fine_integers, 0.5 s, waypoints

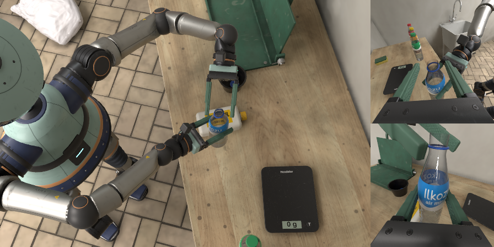R 464 325 1083, 37 89 -27, 92 -38 0, 54. L 459 314 1178, 42 -83 -37, -89 -45 -1, 62. Camera 766 -153 2407, -28 29 -92, 82 56 -7
46419,32508,108313,-17268,-11531,-13103,5446,45919,31443,117803,18778,-11571,12784,6218

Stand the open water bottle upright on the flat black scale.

46399,32509,108347,-17265,-11535,-13104,4885,45921,31459,117781,18781,-11576,12785,5218
